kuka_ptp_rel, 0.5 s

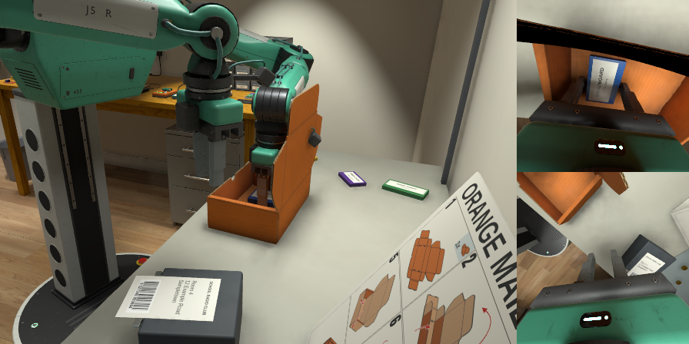R joints 102 34 -106 92 100 -81 -18, 627 -163 972, -2 0 -100, 96 -27 -2, 30. L joints 70 29 -86 97 73 -86 82, 569 93 817, 0 -1 -100, 24 -97 1, 68. Torso joints 615. Base. Camera 1009 -572 1213, -53 75 -39, 81 59 3

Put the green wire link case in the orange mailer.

R: PTP_REL {A1 0.04, A2 -0.06, A3 0.01, A4 0.03, A5 0.01, A6 -0.04, A7 0.08}
L: PTP_REL {A1 6.22, A2 4.71, A3 4.50, A4 6.49, A5 7.15, A6 -6.83, A7 -0.49}
L: GRIP(74.3)
